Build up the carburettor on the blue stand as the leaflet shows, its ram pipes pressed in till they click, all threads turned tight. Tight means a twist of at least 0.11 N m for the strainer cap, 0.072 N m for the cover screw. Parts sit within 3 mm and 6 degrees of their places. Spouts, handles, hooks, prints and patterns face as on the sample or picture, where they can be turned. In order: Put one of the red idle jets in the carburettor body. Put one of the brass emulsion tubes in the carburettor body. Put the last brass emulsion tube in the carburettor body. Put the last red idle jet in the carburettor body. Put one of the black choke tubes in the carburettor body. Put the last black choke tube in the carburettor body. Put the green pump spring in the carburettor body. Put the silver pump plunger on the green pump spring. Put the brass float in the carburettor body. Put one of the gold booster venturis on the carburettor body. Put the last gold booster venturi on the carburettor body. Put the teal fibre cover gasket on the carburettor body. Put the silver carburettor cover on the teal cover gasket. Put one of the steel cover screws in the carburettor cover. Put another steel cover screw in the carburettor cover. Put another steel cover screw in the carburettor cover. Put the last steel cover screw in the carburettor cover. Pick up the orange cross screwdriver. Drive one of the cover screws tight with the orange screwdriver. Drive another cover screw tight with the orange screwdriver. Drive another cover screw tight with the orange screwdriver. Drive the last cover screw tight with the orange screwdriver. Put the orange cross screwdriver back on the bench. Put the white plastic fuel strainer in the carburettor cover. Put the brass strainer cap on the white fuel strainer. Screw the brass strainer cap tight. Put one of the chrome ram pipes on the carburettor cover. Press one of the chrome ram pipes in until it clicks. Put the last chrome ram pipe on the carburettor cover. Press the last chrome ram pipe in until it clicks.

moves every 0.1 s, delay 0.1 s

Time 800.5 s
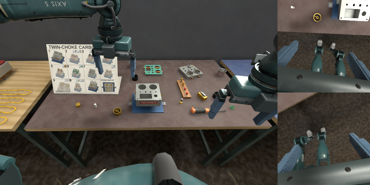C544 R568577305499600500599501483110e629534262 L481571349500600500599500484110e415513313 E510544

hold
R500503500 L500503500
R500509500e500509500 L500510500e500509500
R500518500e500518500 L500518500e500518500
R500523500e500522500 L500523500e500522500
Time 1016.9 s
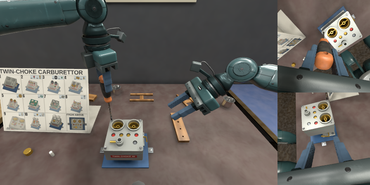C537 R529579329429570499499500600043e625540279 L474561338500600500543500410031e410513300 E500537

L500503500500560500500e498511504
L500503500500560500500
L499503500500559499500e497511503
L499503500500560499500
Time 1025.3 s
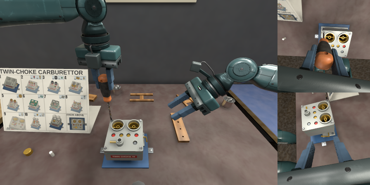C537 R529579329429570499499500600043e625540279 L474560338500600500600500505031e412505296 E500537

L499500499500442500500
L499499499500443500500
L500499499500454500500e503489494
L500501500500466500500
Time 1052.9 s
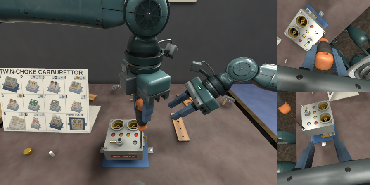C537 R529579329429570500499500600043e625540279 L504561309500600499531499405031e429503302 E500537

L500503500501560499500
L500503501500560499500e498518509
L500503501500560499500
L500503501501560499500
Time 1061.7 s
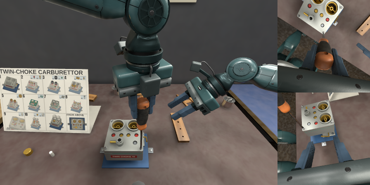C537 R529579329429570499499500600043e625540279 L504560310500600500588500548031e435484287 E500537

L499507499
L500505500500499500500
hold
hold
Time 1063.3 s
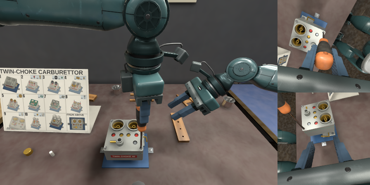C537 R529579329429570500499500600043e625540279 L504561309500600500497500400031e429503302 E500537

L500504501500560499500e498520511
L500504501500560499500e498519510
L500504501501559499500e498518508
L500504501501559499500e498519508
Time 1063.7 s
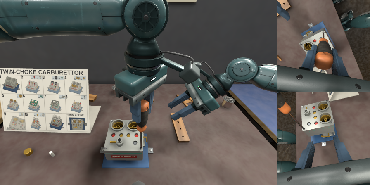C537 R529579329429570500499500600043e625540279 L504561309500600500421499439031e429510306 E500537

L500504502500561499500e498519508
L500504502500560499500e499517507
L500504502500560499500e499516506
L500504502500560499500
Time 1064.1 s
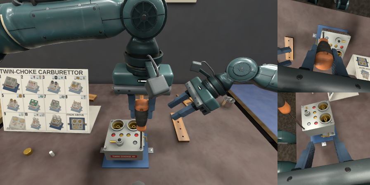C537 R529579329429570500499500600043e625540279 L503561309499600500403500525031e429517308 E500537

L500504502500558499500
L500504501500548499500
L500503501500535499500e499508502
L500499501500519499500
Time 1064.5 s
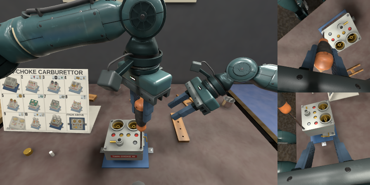C537 R529579329429570499499500600043e625539279 L503561309500600500442500582031e430522310 E500537

L500496501500503499500
L500496501500477499500
L500498500500453500500
L501499499500443500500e498485495
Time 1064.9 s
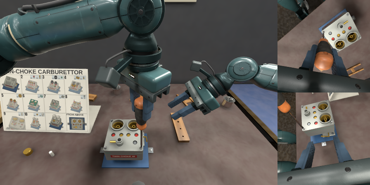C537 R529579329429570499499500600043e625539279 L503560309500600499420501560031e429520309 E500537

L501499499500441500500
L500500499500441500500e498485494
L500500500500441500500
L501499500500441500500e500482492
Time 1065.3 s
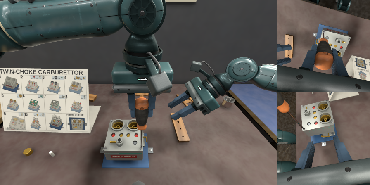C537 R529579329429570499499500600043e625540279 L503560309501600500403501475031e428513307 E500537

L501500500500441500500
L501500500500442500500e501484492
L501500500499442500500
L501499500499441500500e502483491
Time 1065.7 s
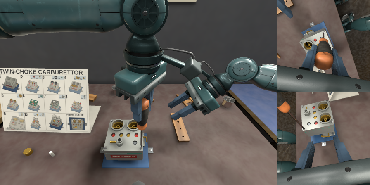C537 R529579329429570499499500600043e625539279 L504560309501600500459500409031e429506303 E500537

L500500501500442500500
L500500501500441500500e503481488
L500500500500442500500
L500499500500441500500e504482487
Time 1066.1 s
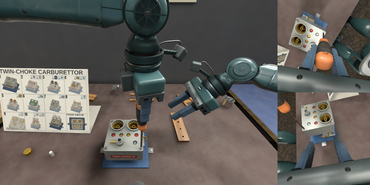C537 R529579329429570499499500600043e625539279 L504560310500600500546500411031e430498298 E500537

L500500500499441500500
L500500501500442500500e506482486
L499500501500441500500
L499500500500442500500e508480483
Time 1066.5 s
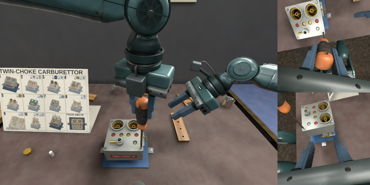C537 R529579329429570499499500600043e625539279 L504560310500600500598500481031e432490292 E500537

L499500500500444500500
L499499500500453500500
L500500500500466500500e507490489
L500504500500482500500
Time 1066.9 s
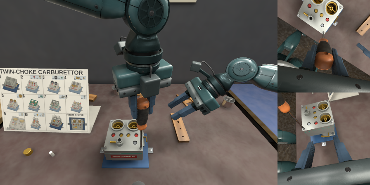C537 R529579329429570499499500600043e625540279 L504560310500600500587500549031e435484286 E500537

L500507500
L500506500
hold
hold
L500504501500525500500e496508509
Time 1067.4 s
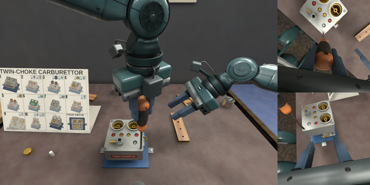C537 R529579329429570500499500600043e625540279 L504561310500600500585500553031e436483286 E500537

L500504500500550500500e491516517
L500504501500559499500e490520519
L500504501500560499500e491521518
L500504500500561500500e492521518
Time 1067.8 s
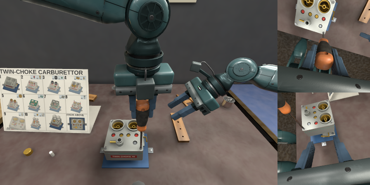C537 R529579329429570500499500600043e625540279 L504561310500600500599500486031e432491293 E500537

L500504500500559500500e494520516
L500504501500560500500e494520515
L500503501500560499500e495521514
L500503501500561499500
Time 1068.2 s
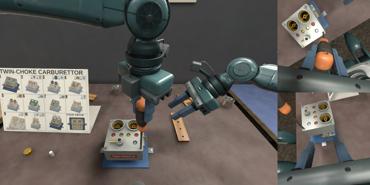C537 R529579329429570500499500600043e625540279 L504561309500600500552500414031e430499299 E500537

L500503500501561499500e496520512
L500503500501560499500
L500503501501560499500e497518510
L500503501500560499500
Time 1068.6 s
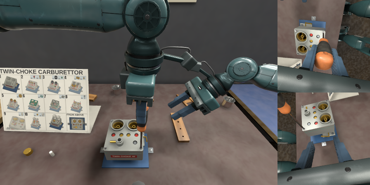C537 R529579329429570500499500600043e625539279 L504561309500600500464500407031e429507304 E500537

L500503501500559499500e497517508
L500503501501559499500
L500503501501560499500e498519508
L500503502500560499500e498517507
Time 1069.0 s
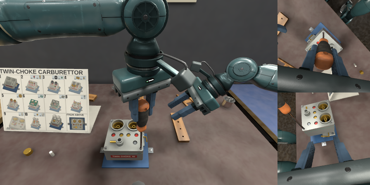C537 R529579329429570500499500600043e625540279 L503561309499600500405499469031e429514307 E500537

L500503502500560499500
L500503502500560499500e499517506
L500503502500557499500
L500503502500548499500
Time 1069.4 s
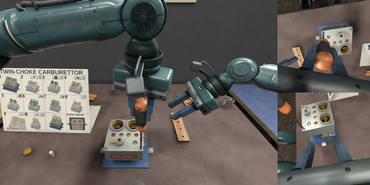C537 R529579329429570500499500600043e625540279 L503561309499600500416500555031e430520310 E500537

L500502501500535499500e499507502
L500499501500519499500
L500496501500503499500
L500495500500476499500
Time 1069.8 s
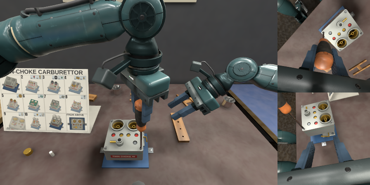C537 R529579329429570499499500600043e625539279 L503561309500600499446500584031e430521310 E500537

L501497499501453499500
L500499499500444500500e498484494
L500500500499441500500
L501500500500441500500
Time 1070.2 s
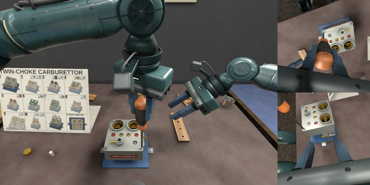C537 R529579329429570499499500600043e625539279 L503560309501600500405501531031e428516308 E500537

L501500500500441501500e500483493
L501500499500442500500
L501499500500441500500
L500499500499441500500e500484492
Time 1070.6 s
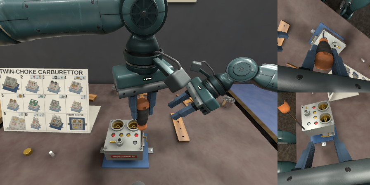C537 R529579329429570499499500600043e625540279 L504560309500600500417501445031e428509305 E500537

L500500501500441500500
L501500501500442500500e502482490
L501500500500442500500
L500500500500441500500e503482489
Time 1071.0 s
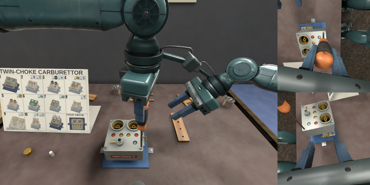C537 R529579329429570499499500600043e625540279 L504560309500600500492500400031e429501300 E500537

L500500500500442500500
L500500501500442500500e505482487
L500500501499442500500
L500499501499442500500e506482485
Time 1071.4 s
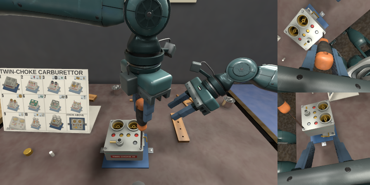C537 R529579329429570499499500600043e625540279 L504560310500600500573500431031e431494295 E500537

L499499500500442500500
L499500500501441500500e508481483
L499500500500443500500
L499500500500454500500e509486486
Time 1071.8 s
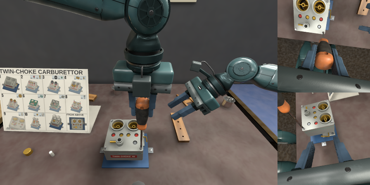C537 R529579329429570499499500600043e625539279 L504560310500600500599500514031e434486288 E500537

L500501500500467500500
L500504500500482500500
L500507500
L500505500
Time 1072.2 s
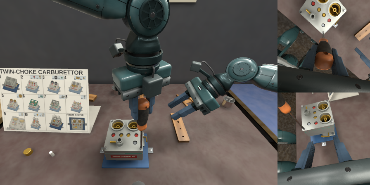C537 R529579329429570499499500600043e625540279 L503561310500600500585500553031e436483285 E500537

hold
hold
L500504500500525500500e496508508
L501504500500550500500e492516516
